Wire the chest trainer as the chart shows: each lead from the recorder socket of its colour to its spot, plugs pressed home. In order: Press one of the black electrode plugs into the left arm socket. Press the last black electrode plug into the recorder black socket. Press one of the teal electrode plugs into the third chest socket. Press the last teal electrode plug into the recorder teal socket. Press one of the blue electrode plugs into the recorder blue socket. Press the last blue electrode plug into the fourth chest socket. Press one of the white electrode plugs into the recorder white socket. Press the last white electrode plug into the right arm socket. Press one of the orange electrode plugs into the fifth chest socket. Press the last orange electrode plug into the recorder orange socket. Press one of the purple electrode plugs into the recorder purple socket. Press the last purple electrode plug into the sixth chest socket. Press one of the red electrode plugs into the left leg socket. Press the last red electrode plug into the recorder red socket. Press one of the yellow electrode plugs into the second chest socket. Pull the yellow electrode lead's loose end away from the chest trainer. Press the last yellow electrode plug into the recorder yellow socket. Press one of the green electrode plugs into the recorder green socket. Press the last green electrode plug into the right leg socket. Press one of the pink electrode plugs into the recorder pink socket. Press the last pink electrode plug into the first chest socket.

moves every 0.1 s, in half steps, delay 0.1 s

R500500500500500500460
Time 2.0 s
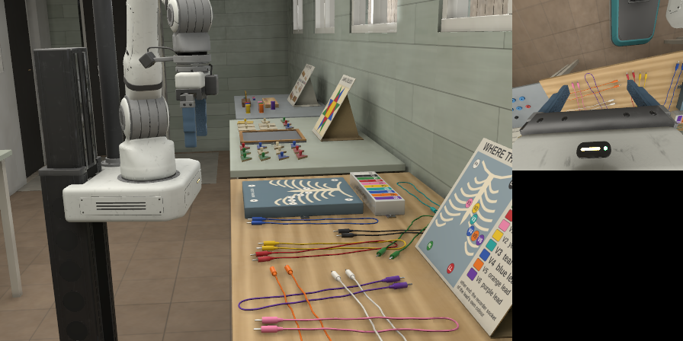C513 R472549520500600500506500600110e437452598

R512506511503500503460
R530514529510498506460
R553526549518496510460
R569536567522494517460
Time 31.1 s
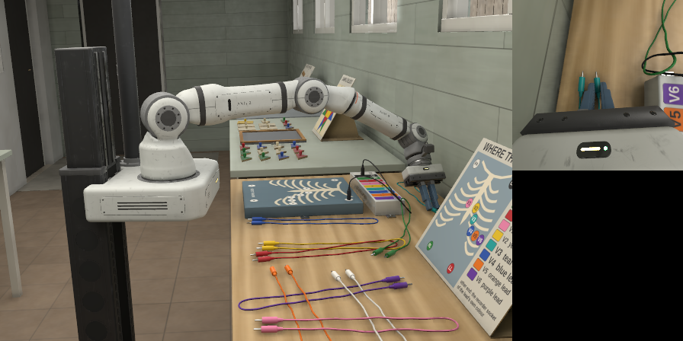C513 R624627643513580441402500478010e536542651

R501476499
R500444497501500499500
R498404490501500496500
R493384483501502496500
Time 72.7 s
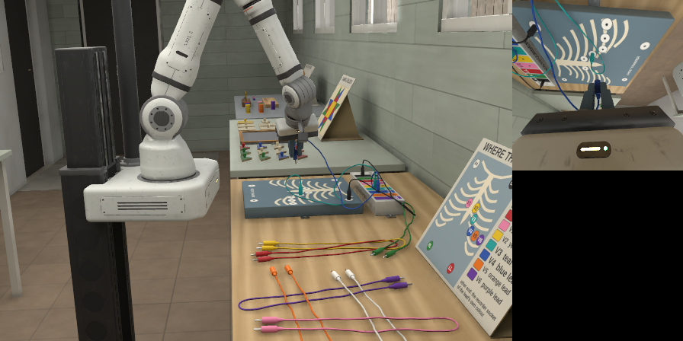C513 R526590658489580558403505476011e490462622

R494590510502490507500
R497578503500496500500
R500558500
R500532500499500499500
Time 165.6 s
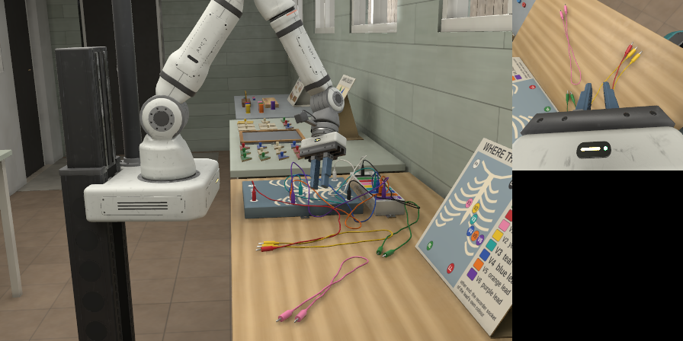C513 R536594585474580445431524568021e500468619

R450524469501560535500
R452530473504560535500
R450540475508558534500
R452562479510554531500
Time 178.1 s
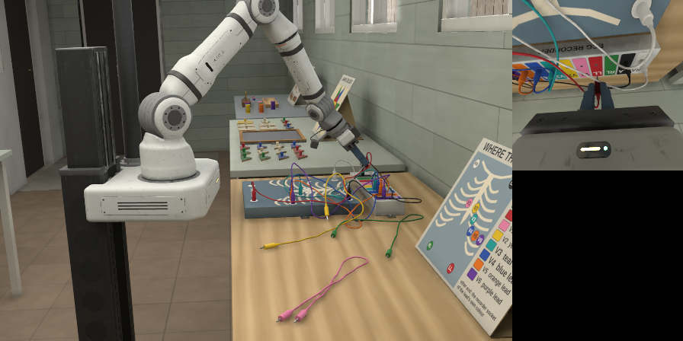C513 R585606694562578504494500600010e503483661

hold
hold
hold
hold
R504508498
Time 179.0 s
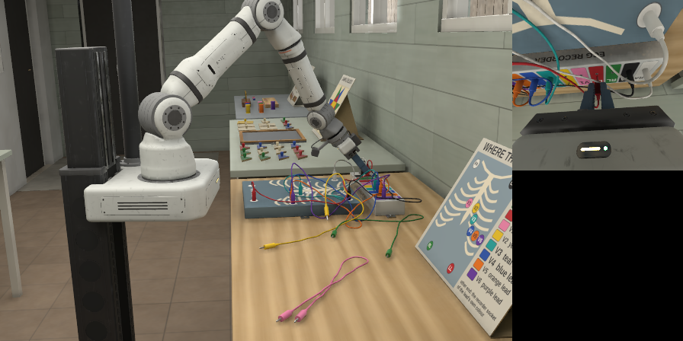C513 R586610693562578504494500600010e506486662

R500516500
R500514500
hold
hold
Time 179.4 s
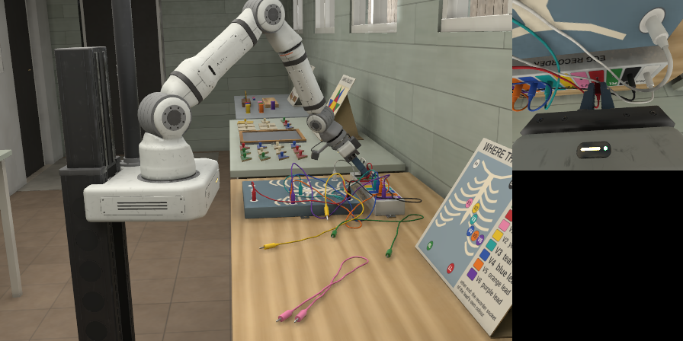C513 R586612693562578504494500600010e507487663

R500502500501500501500
hold
hold
R500508500
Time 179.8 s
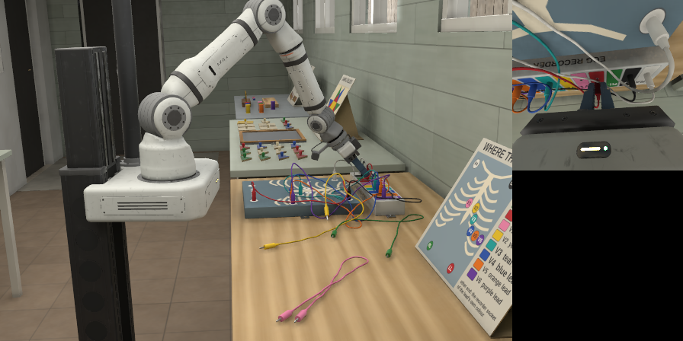C513 R586612693562578504494499600010e507487663

R500514500
R501518501
R501520501
hold
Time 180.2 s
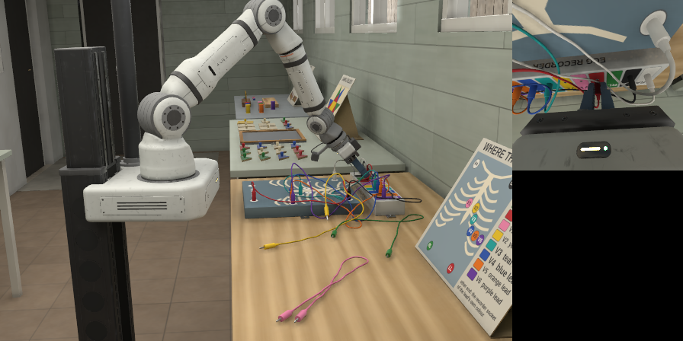C513 R586613693563578504494499600011e507488663

hold
hold
hold
R500514500
R500518500
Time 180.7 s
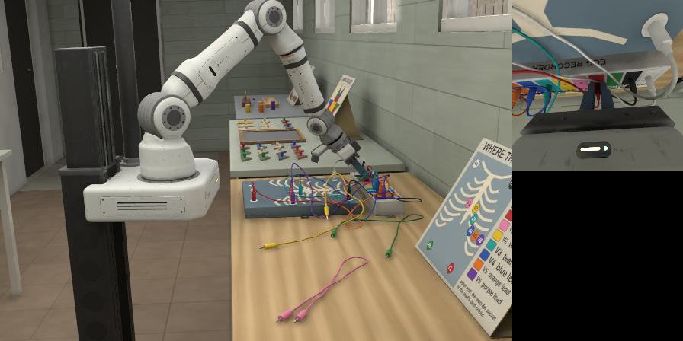C513 R586614693562578504494500600011e508489664

hold
hold
R500508500
R500500500499500504510
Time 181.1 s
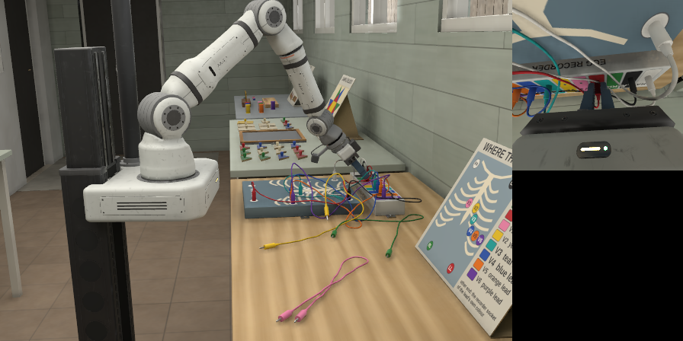C513 R586614693563578504494499600011e508489664

R500498500
hold
hold
R497494500
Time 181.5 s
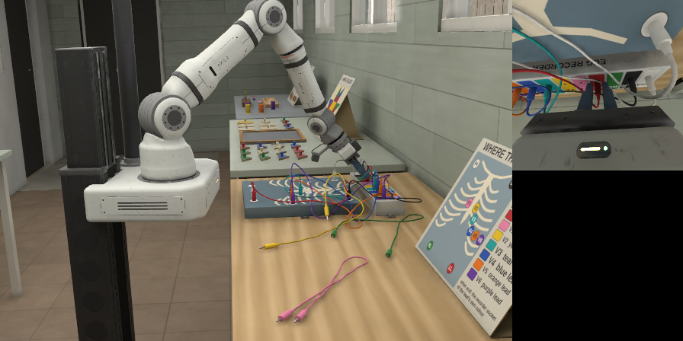C513 R586614693562579504494500600021e507488663

R483476498
R464454498
R450428496501500499500
R447412493503498497500
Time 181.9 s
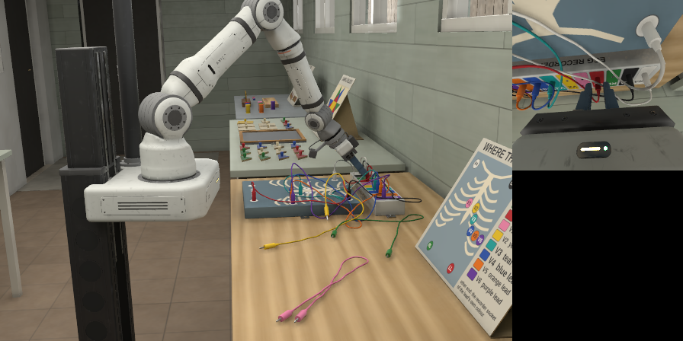C513 R582608693562579504494500600021e501480661

R455400479507494498500
R465400458511490502500
R465432431511486512500
R458472412508482521500
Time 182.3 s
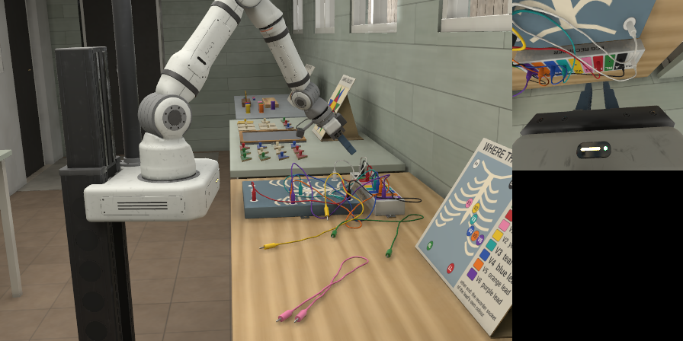C513 R573588687561578512489494599021e488465648

R450502397506480529500
R442514387504482535500
R439516382502482540500
R438518381498484544500
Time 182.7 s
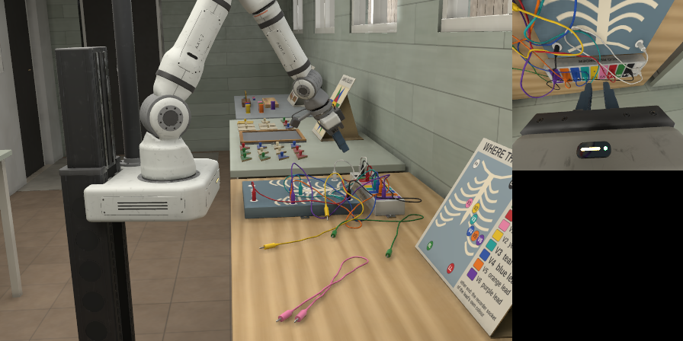C513 R562587666542588522478486597021e484460633

R437518378493486544500
R436518376489486546500
R436516376483486549500
R439514373478484552500
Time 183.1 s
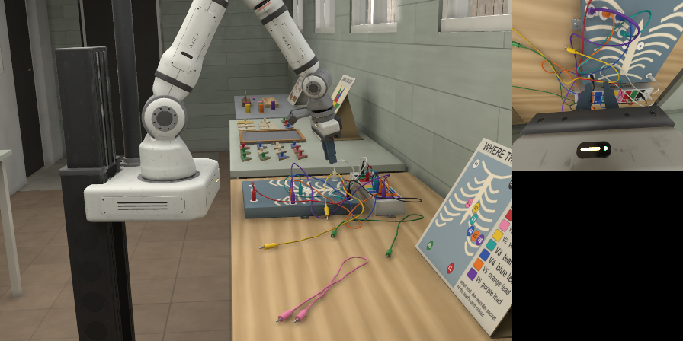C513 R549590641510597521473483595021e485459623

R437512372472484553500
R437510369468484554500
R437512372464484559500
R440518375460484561500
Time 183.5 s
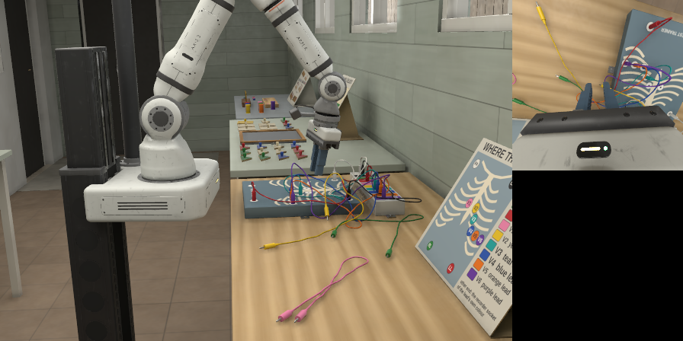C513 R536592615472596501467489594021e494464617

R445532384460484558500
R447548397462484555500
R455570418469486547500
R468586440477490538500
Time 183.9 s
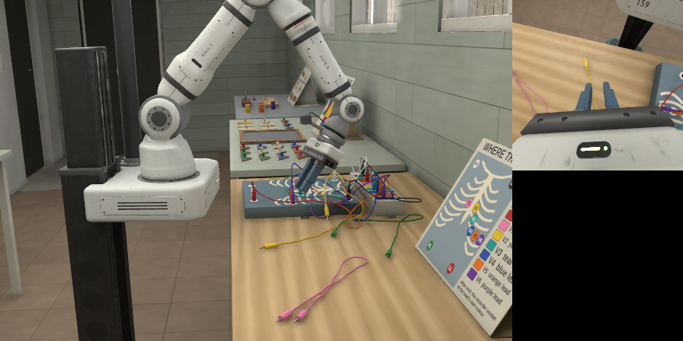C513 R524599593439575474460499591021e512479612

R477586463486494525500
R485574481494496513500
R493546493
hold
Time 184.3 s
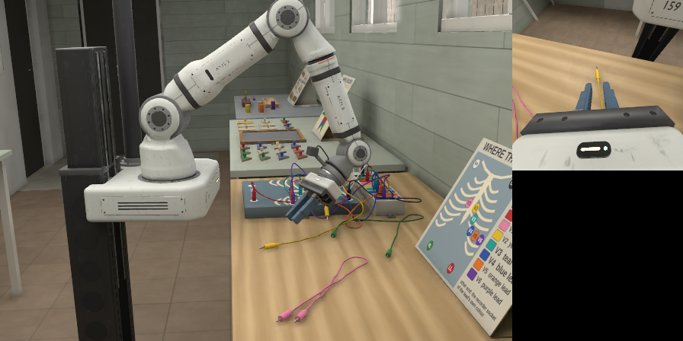C513 R520615586429562466456500590021e524493610

R500504500
hold
hold
R487506494499498501500
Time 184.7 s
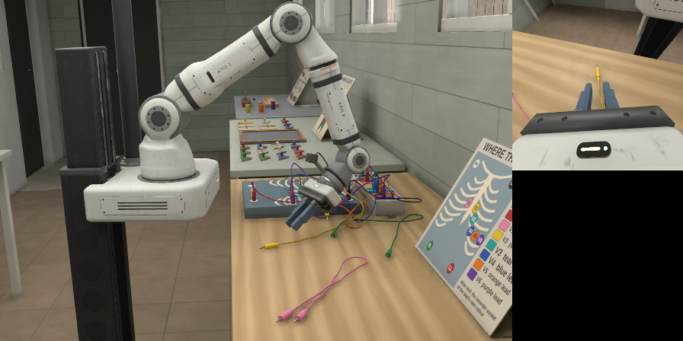C513 R520617586430562466456500590021e524494610

R469514483499496501500
R450522475500496500500
R443526471501496499500
R449530476500496500500
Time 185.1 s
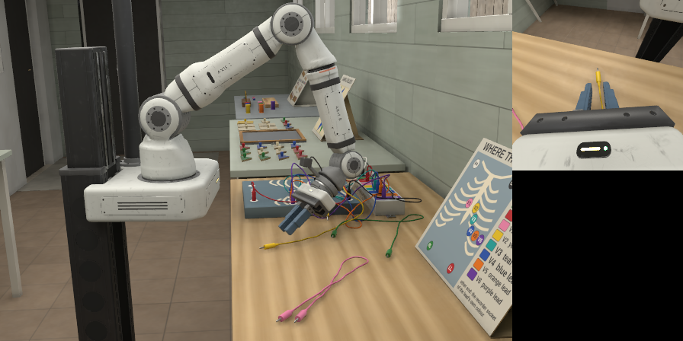C513 R513620582430562464454500589021e524495607

R466534484
R484530491
R494522498
R500510500
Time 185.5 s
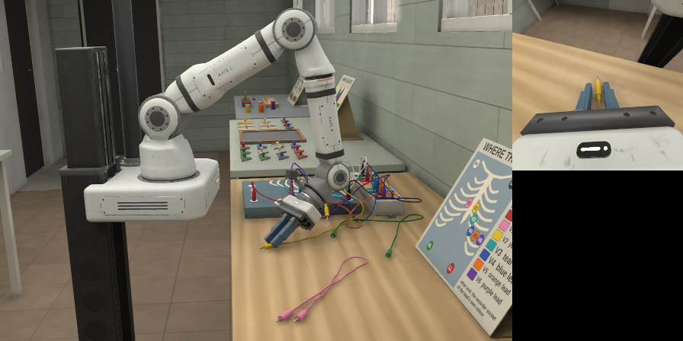C513 R506626579430561463453500588021e526499604

R500508500501500499480
hold
hold
hold
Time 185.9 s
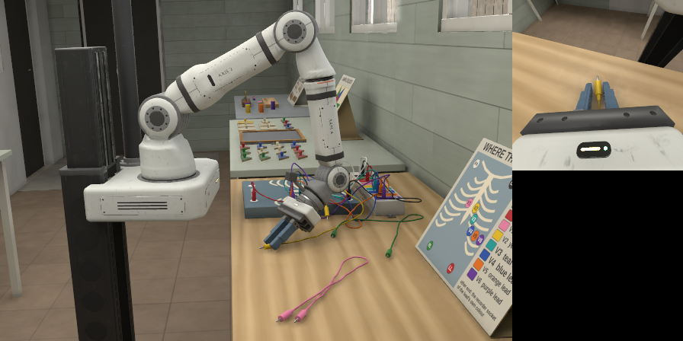C513 R506626579430561463453499588012e526499605

hold
hold
R502478494498498493500
R502446494498500487500
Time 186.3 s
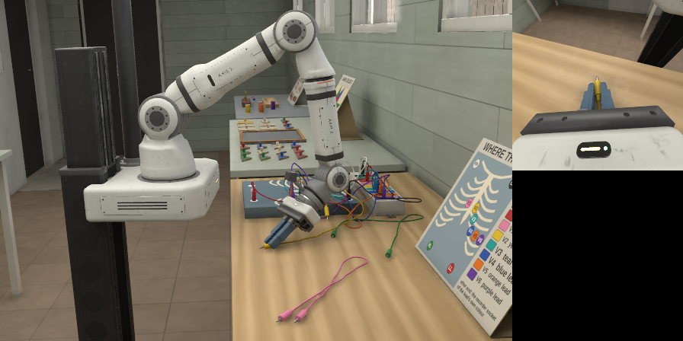C513 R506626579430561463453499588010e525497605

R495406490496504480500
R489386485493510478500
R480378471488518471500
R471382461485526468500
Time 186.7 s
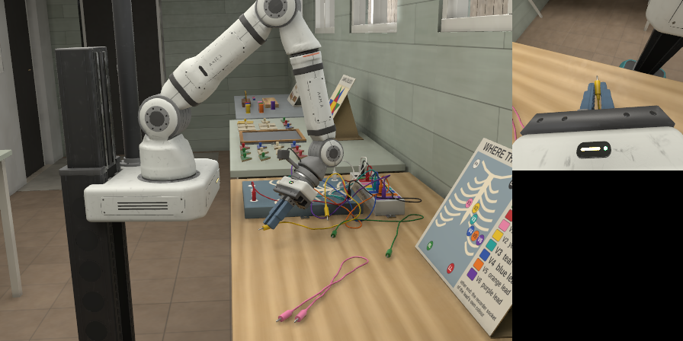C513 R505607577438570463457510590010e506475605

R460390446482536466500
R452398433478542464500
R447404427474548463500
R444408424471552464500
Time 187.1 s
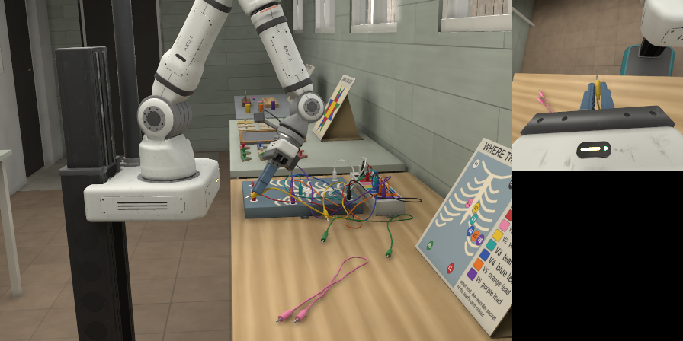C513 R497585565449580468487530595010e477457603

R444410421470554465500
R446410420470552465500
R445408417467552465500
R445406417464552465500
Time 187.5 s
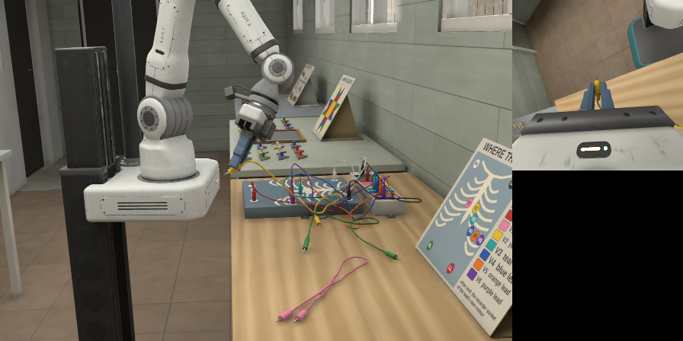C513 R485566548459585468531546583010e453450610

R447408418464552468500
R449414422466548472500
R458428436473538479500
R470448452481528486500
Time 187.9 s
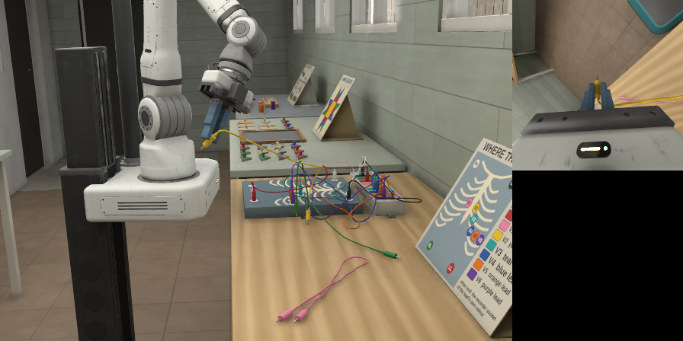C513 R474548532465585461567552554010e442449618

R484472473488514492500
hold
hold
hold
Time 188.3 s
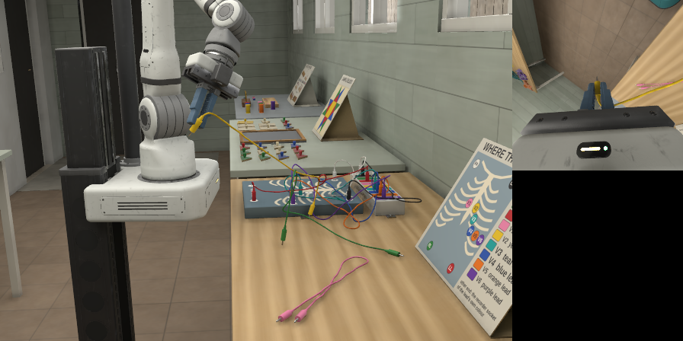C513 R471543528466584458574551544010e441449619

R500500500
hold
R500498500500502500500
hold
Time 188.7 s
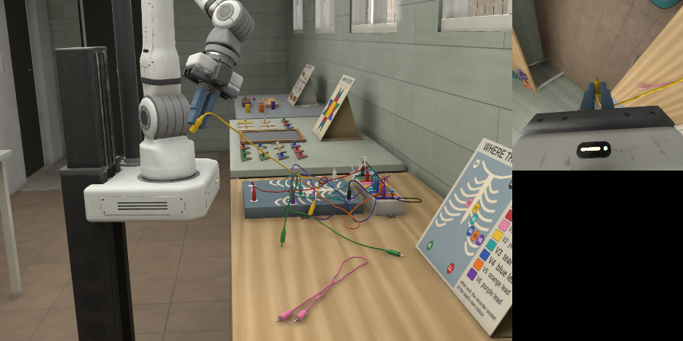C513 R471543528466584458574551544010e441449619

hold
hold
hold
hold
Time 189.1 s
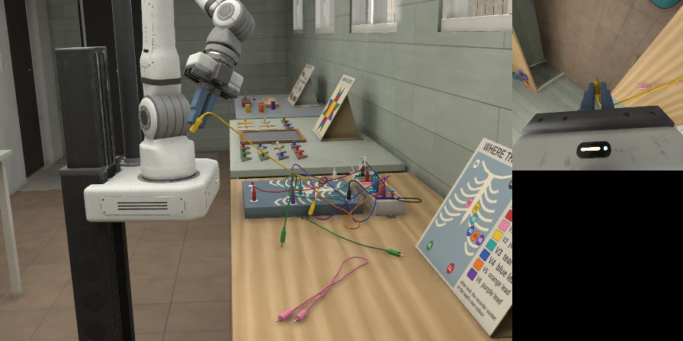C513 R471542528466584458574551543010e442449619

hold
hold
hold
hold
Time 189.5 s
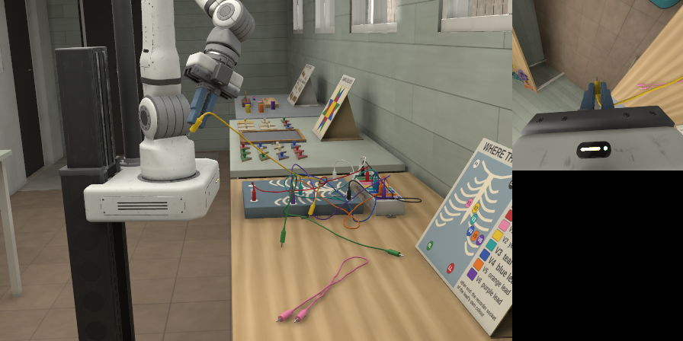C513 R471542528466584458574551543010e442449619

hold
R517506523499498499500
R535514547497496495500
R557524574495492493500
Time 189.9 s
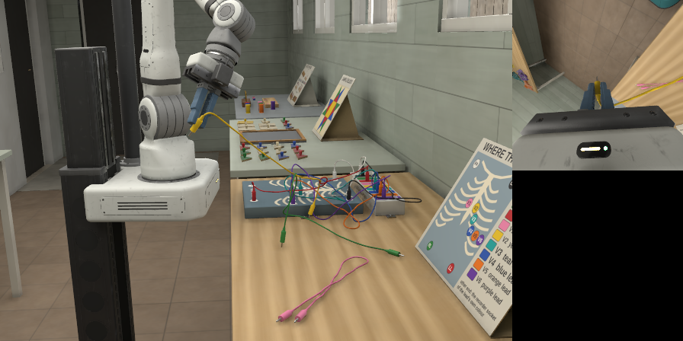C513 R473543530466584458574551544010e440449620

R571530589495490490500
R577534600496488489500
R577534606498488487500
R575534609498486487500
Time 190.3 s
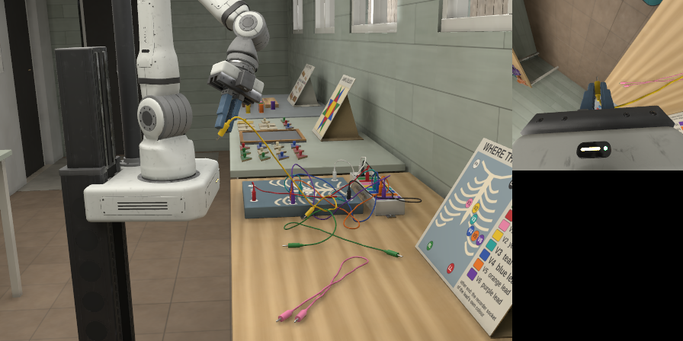C513 R488549549475584452574549547010e437449622

R575536609496484489500
R570536611496484489500
R568536611499484489500
R563536612499486489500
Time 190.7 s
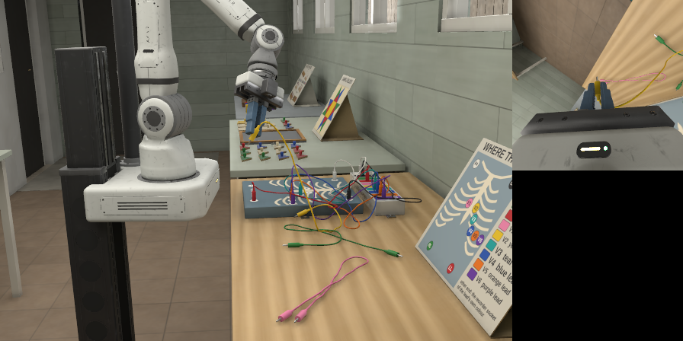C513 R503556571487583447572545553010e440449620

R562536614499486489500
R559534617498488487500
R555534619499490486500
R552536619500492484500
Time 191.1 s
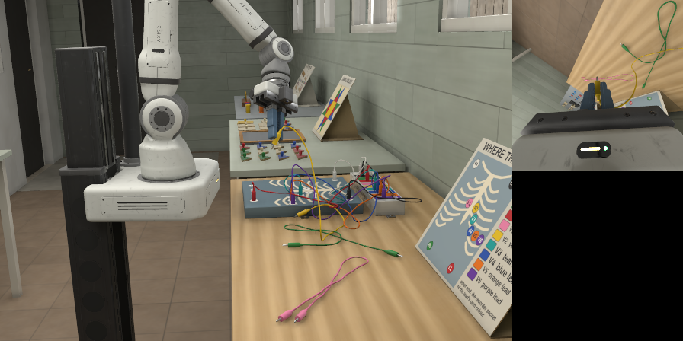C513 R515563595498583444570541558010e451449621

R551536620502494486500
R547534622502496483500
R544534622503498481500
R540536624504500480500
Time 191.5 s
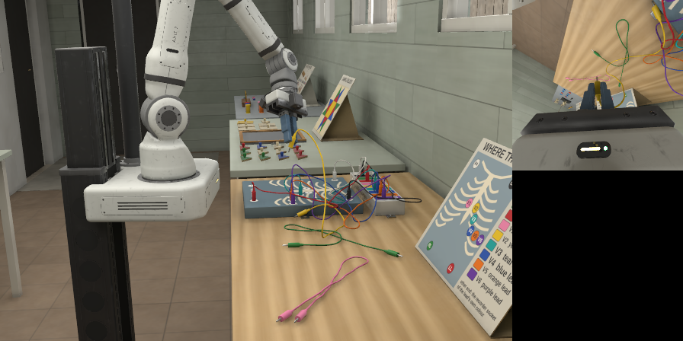C513 R525570620510582444572533561010e463452630

R539536625504502480500
R535536627507502477500
R532534627510504477500
R527536626513508477500
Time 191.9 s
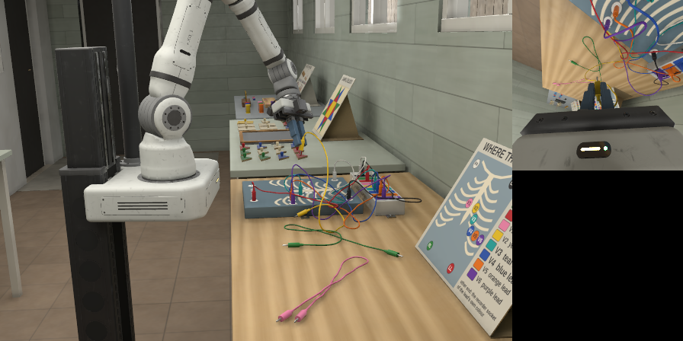C513 R532578645522581446577520561010e473457644

R526544622511508478500
R520562601510508480500
R515582577509506484500
R510594549506504490500
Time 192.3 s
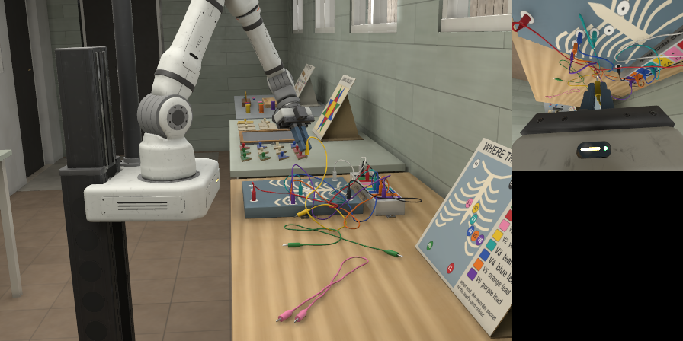C513 R537588667531581450582504557010e481466660

R506598527504502496500
R504586511504500498500
R500568503
R499538501503500500500
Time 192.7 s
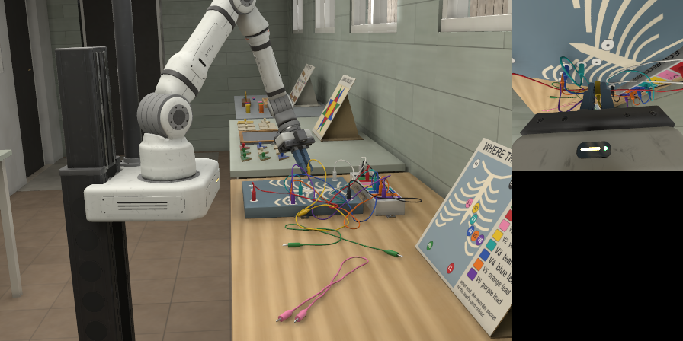C513 R538607673533581452583500556010e489477670

hold
R500500500
hold
hold
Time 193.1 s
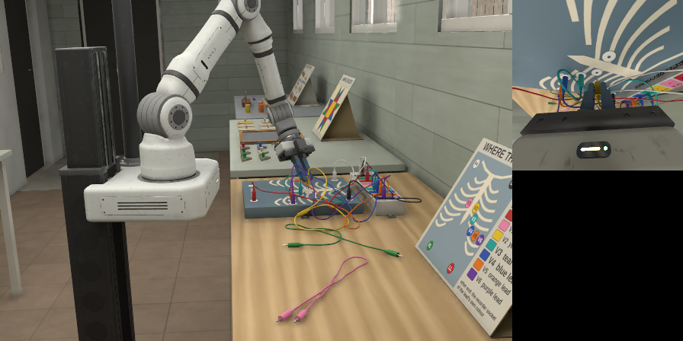C513 R538610673533582452583499555010e490478671

hold
R501504499
R501512499
R501516499
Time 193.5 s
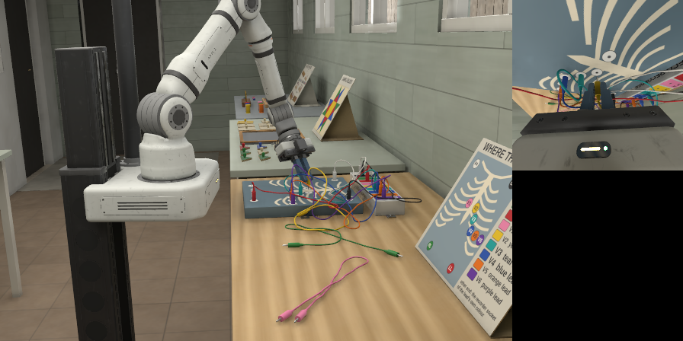C513 R538611672533582452583499556010e490479671

R500516500
R500516500
R500516500
R500512500
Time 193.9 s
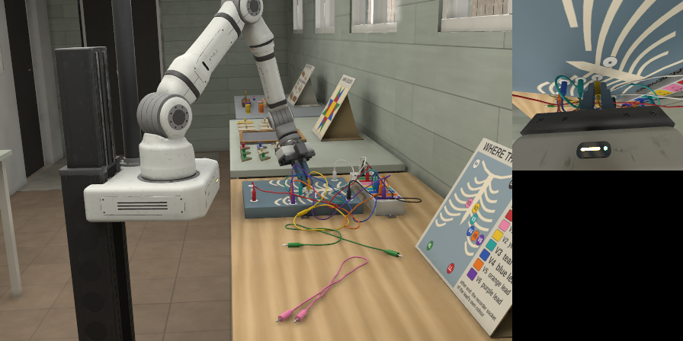C513 R538614672533581452583499555010e492481673

hold
hold
R501510499
R501516499
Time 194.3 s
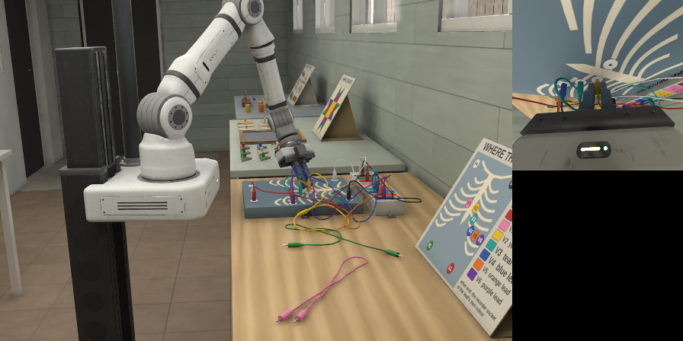C513 R538615672533581452583499556010e492481673

R501518499
R503520500
hold
hold
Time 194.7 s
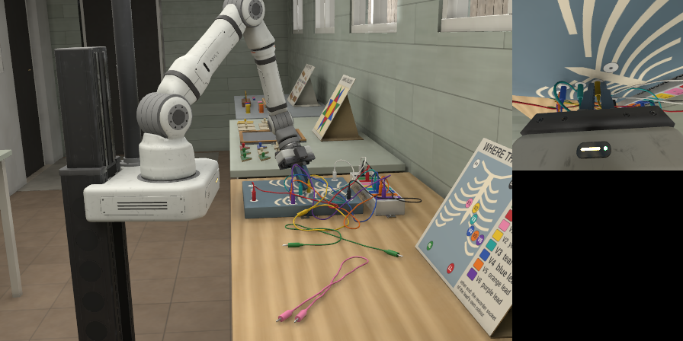C513 R538617672533581451583499555010e493483674

R501506499
R501500499501500501510
hold
hold
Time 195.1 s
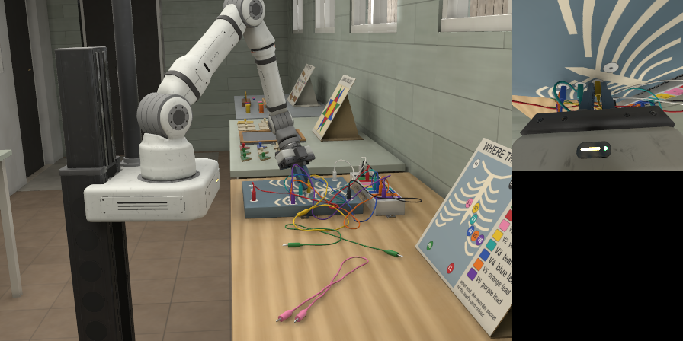C513 R538617672533581451583500555020e493483674

R500498500
R497494503
R491476513
R482452527
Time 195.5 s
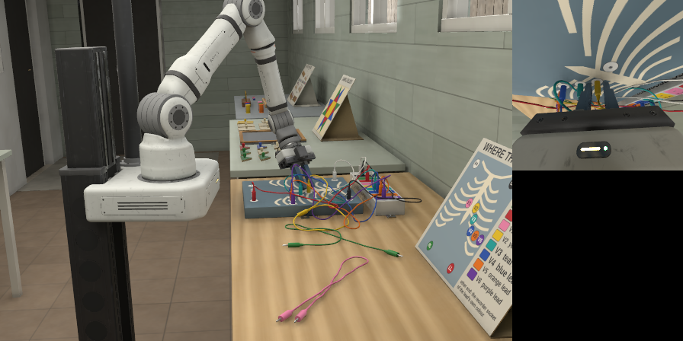C513 R538615673532581452583500555020e492481673

R474426538501498499500
R475414534505494497500
R494426495515476495500
R514448451524456494500
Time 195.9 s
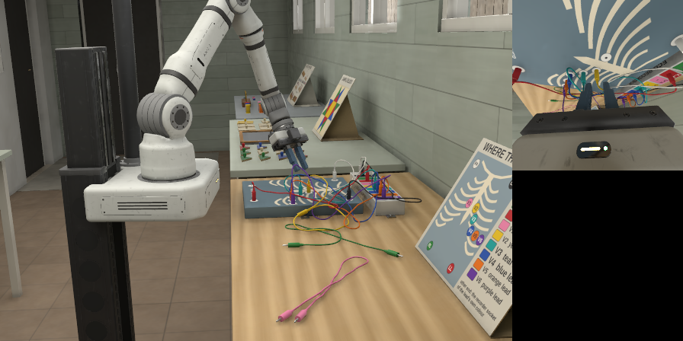C513 R534599679538583458579495561020e481470666

R521470425530450500500
R517484424531454504500
R515490425532460509500
R514490424531464514500
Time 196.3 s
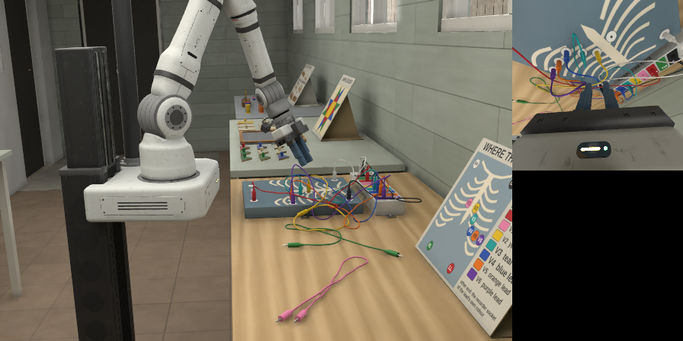C513 R538595663545589491556480581020e477459644

R511488421529468518500
R510490423525470520500
R511494430520470520500
R509500436513470522500
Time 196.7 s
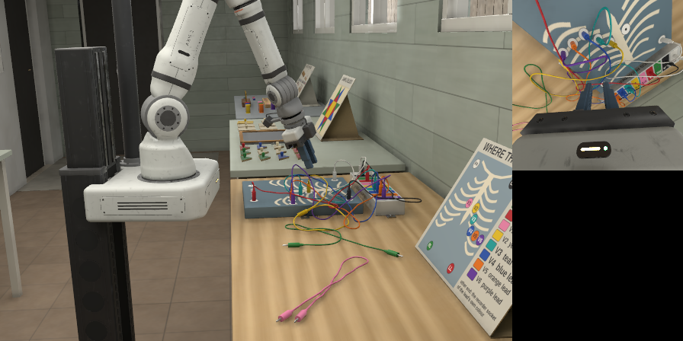C513 R541593647532593517540471587020e477456628

R506514436507470522500
R507540432502466525500
R507562434499464526500
R506568457498476517500
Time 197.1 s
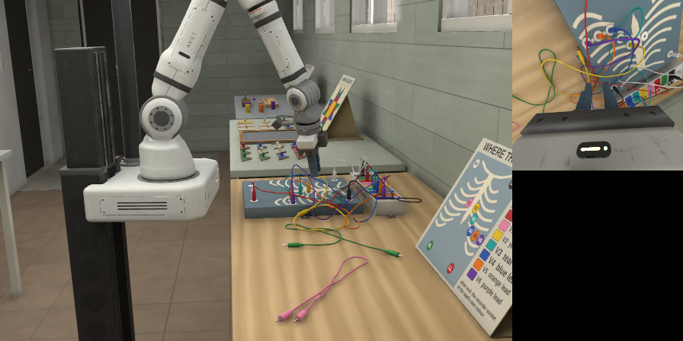C513 R542600634510596525524474594020e489461619

R502556483499488507500
R500532497
hold
hold
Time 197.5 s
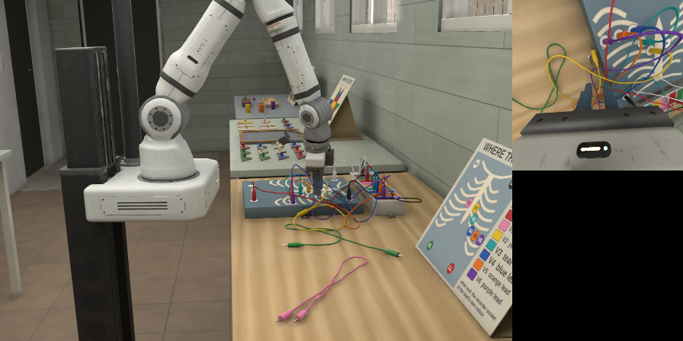C513 R542608631505597525519475595020e497466618

hold
hold
R512516505499498501495
R520534510499496501500
